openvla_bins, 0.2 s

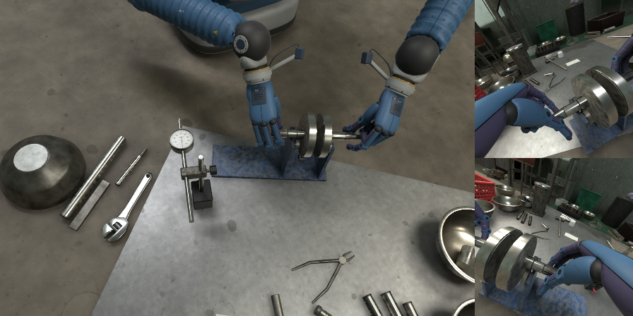R 105 -64 862, 34 50 80, -12 86 -49, 35, tips 15 16 144, 23 66 143, 6 66 142, -11 66 137. L 285 -53 870, -47 43 77, 1 -87 49, 21, tips 16 -15 144, 15 -66 143, 7 -37 77, -8 -32 70. Camera 865, 8 -49 -87

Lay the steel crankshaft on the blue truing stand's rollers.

127 131 127 128 128 128 76 128 128 128 128 128 128 128 128 128 128 128 128 128 129 127 128 128 128 42 128 128 128 128 128 128 128 128 128 128 128 128
